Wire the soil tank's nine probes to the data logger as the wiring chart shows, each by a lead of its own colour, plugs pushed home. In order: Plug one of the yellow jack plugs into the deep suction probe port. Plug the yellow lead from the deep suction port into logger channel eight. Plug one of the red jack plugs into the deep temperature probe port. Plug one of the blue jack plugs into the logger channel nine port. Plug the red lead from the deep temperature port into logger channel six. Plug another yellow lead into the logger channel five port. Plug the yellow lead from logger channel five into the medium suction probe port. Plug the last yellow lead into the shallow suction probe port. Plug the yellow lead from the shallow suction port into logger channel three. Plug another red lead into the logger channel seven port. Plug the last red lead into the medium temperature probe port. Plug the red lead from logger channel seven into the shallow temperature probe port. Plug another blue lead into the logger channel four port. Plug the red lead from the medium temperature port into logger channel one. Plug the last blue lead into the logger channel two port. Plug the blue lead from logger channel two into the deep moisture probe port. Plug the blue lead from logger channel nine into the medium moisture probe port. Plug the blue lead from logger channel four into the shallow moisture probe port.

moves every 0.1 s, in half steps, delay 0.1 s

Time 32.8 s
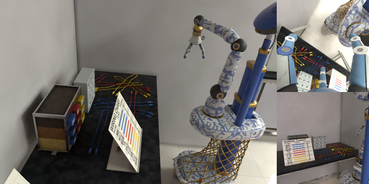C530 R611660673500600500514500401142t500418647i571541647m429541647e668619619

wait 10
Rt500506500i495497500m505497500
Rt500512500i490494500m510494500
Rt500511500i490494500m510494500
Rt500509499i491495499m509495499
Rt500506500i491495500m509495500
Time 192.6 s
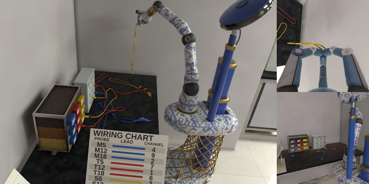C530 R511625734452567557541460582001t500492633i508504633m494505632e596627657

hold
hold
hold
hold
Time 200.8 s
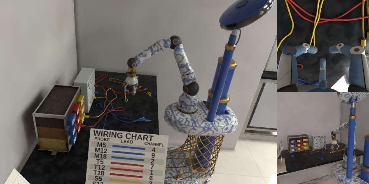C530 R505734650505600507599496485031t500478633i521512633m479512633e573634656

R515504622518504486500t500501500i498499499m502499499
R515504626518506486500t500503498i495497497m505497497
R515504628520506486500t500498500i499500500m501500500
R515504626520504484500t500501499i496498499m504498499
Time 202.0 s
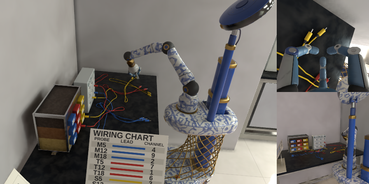C530 R515737720534587535593475472025t500480633i518510632m482510632e565650672

hold
hold
hold
R500506510502512502500t500498500i501501500m498501500
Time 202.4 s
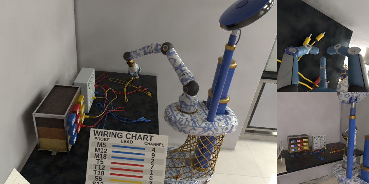C530 R516737723535586537592474472025t500480633i518510632m482511632e564652673

R502512520502524502500
R502520528500534500500t500499500
R502522532500538500500
R502526534502538500500
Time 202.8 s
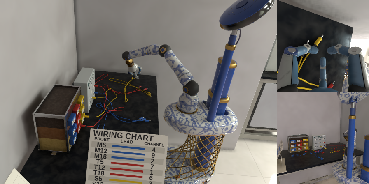C530 R516741728543586528584474452028t500478633i519511632m481511633e559661676

R502526530502534500500
R502530518502522502500
R502532508
R500522502500490500500
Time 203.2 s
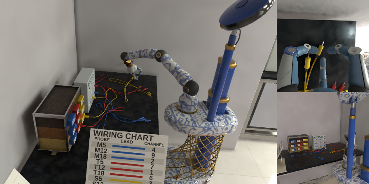C530 R517746732547586521574475438028t500478633i519511632m481512633e555669679

R498508500500476498500
R498508502500466498500m499499501
R500508502502460500500m498499502
R500508504502460500500t500498501
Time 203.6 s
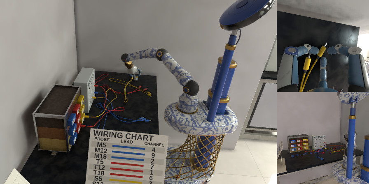C530 R516747732542586529584475452026t500479632i519511632m483511631e557667679

R500508504500460498500m496499503
R500508502500466498500
R502508502502472500500t500502501i498498500m499499502
R502510502502484500500t500504500i496497500m502498501
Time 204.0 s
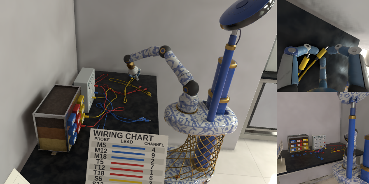C530 R516747733534586539593475475026t500479632i519511632m483510632e561660678

R502512502t500505500m503498501
Rt500504500i496498500
R502512502t500504500i496498500m502497501
Rt500503501i496498500m502497501
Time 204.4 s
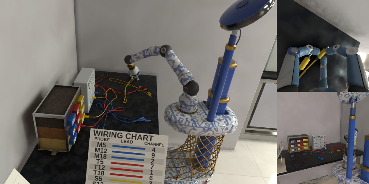C530 R515748733531586540595475479016t500484632i514508633m488510632e563658678

Rt500499500i498499499m499498500
Rt500501499i496497497m501496498
R502512504
Ri496498497m501497499
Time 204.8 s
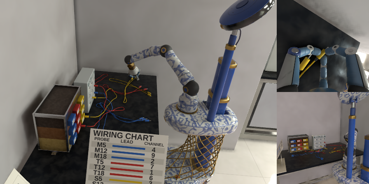C530 R516748733532586540595475479013t500485632i513507632m490509631e563658678

Rt500501499
hold
hold
R502510502
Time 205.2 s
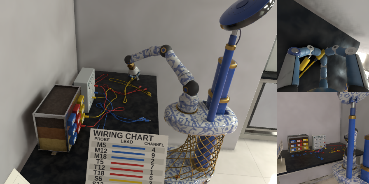C530 R516748733532586540595475479012t500486631i513507631m490509631e563658678

R502508502
R502504502
R502502502i498499500m500498500
Rt500501500i501500500m500501500
Rt500499500i501501500m499501500
Rt500498500i502501500m498501500
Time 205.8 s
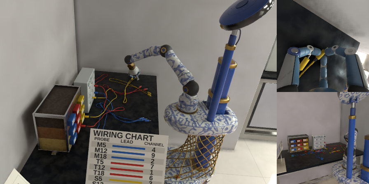C530 R516748733532586540595475479012t500485631i512507631m490509631e563658678

Rt500497500i503502500m497501500
Rt500496500m496502500
Ri502501500
Rt500497500m496502501
